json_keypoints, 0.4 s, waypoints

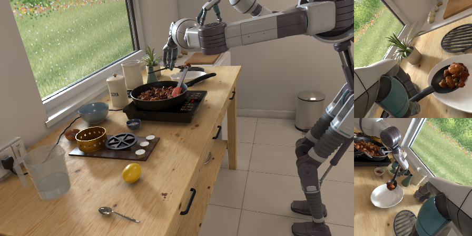R 682 -366 1214, 0 -1 -100, 82 57 -1, 119, tips 21 -14 152, 30 130 154, 6 130 155. L 878 -55 1020, 13 12 -98, -74 67 -1, 13, tips 22 -38 153, 30 -71 155, 7 -72 154. Base. Camera 260 1503 1461, 33 -84 -43, -94 -32 -10
{"right": {"points": [682.1, -365.3, 1333.9, 624.8, -405.9, 1214.3, 738.5, -326.0, 1213.5], "thumb": [21.3, -13.7, 151.9], "index": [29.9, 129.6, 153.6], "middle": [5.8, 130.3, 154.5]}, "left": {"points": [862.5, -70.1, 1138.3, 865.8, -44.3, 1020.0, 890.2, -66.5, 1020.4], "thumb": [22.1, -38.4, 153.5], "index": [29.9, -71.4, 154.9], "middle": [6.6, -72.0, 154.5]}, "base": [0.0, 0.0, 0.000]}

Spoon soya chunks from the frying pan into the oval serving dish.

{"right": {"points": [681.8, -365.3, 1334.1, 624.6, -405.9, 1214.5, 738.3, -326.0, 1213.7], "thumb": [21.2, -13.5, 151.9], "index": [30.0, 129.5, 153.6], "middle": [5.7, 130.2, 154.5]}, "left": {"points": [812.9, -120.1, 1133.0, 854.4, -65.1, 1034.2, 869.0, -78.6, 1034.8], "thumb": [25.5, -54.5, 149.3], "index": [28.7, -58.4, 149.9], "middle": [6.7, -69.7, 153.0]}, "base": [0.0, -0.1, 0.000]}
